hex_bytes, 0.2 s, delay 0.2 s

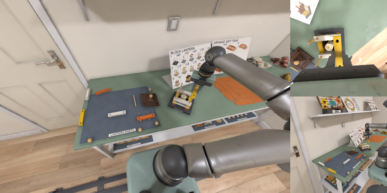R 313 430 424, 0 100 0, 88 0 -47, 21. Base. Camera 588, 0 75 66, 100 0 0

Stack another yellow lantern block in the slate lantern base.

7FD7F9962800800800FFF800800800
